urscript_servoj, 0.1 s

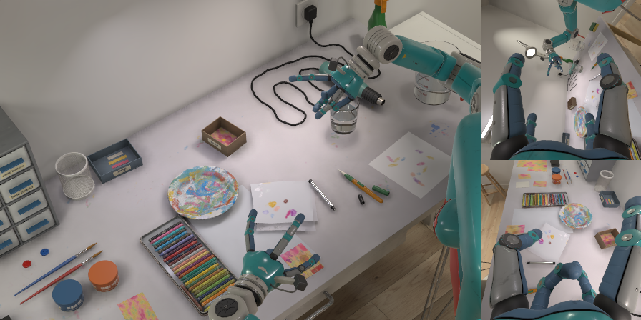R joints 5 61 22 132 -99 73 -49, 422 -352 231, 66 46 -60, 11 -85 -52, 65, tips 0 -45 123, 98 0 107, 0 33 123, 17 0 79. L joints 86 57 -86 86 9 65 142, 460 77 294, -33 -94 -7, -84 33 -42, 126, tips 0 73 123, 73 0 123, 0 -73 123, -73 0 123. Torso joints 368. Camera 362 917 1403, 14 -68 -72, -99 -14 -6
servoj([0.0906, 1.0601, 0.3866, 2.2985, -1.7307, 1.2797, -0.8625]) # right
rq_move(124) # right
set_thumb([0.000, -0.045, 0.123]) # right
set_index([0.098, 0.000, 0.107]) # right
set_middle([0.000, 0.033, 0.123]) # right
set_ring([0.017, 0.000, 0.079]) # right
servoj([1.4949, 1.0031, -1.5055, 1.4943, 0.1523, 1.1299, 2.4699]) # left
rq_move(0) # left
set_thumb([0.000, 0.073, 0.123]) # left
set_index([0.073, 0.000, 0.123]) # left
set_middle([0.000, -0.073, 0.123]) # left
set_ring([-0.073, 0.000, 0.123]) # left
set_torso([0.368])

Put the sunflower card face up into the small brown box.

servoj([0.3193, 1.0926, 0.1110, 2.2754, -1.8449, 1.3487, -0.6090]) # right
rq_move(125) # right
set_index([0.098, 0.000, 0.106]) # right
set_ring([0.017, 0.000, 0.078]) # right
servoj([1.4960, 1.0029, -1.5052, 1.4930, 0.1525, 1.1317, 2.4710]) # left
